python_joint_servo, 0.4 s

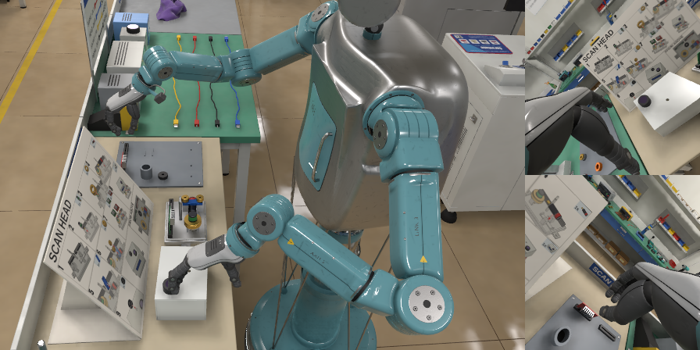R joints 45 29 -33 90 25 -79 32, 589 -240 966, 0 0 -100, 100 -4 0, 18, tips 15 30 125, 21 63 126, 4 63 125. L joints 9 59 -10 131 40 -76 37, 414 316 987, 1 0 -100, -100 6 -1, 96, tips 15 12 123, 21 -106 124, 4 -107 125. Torso joints 373. Base. Camera 478 917 1775, -19 -74 -64, -98 17 9
right.servo_j([0.793, 0.500, -0.579, 1.575, 0.443, -1.382, 0.551])
right.gripper.move(0.018)
right.move_thumb(0.015, 0.030, 0.125)
right.move_index(0.021, 0.063, 0.126)
right.move_middle(0.004, 0.063, 0.125)
left.servo_j([0.152, 1.028, -0.172, 2.290, 0.703, -1.334, 0.647])
left.gripper.move(0.096)
left.move_thumb(0.015, 0.012, 0.123)
left.move_index(0.021, -0.106, 0.124)
left.move_middle(0.004, -0.107, 0.125)
torso.move(0.373)
base.move(0.000, 0.000, 0.000)

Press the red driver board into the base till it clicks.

right.servo_j([0.736, 0.493, -0.584, 1.443, 0.418, -1.213, 0.514])
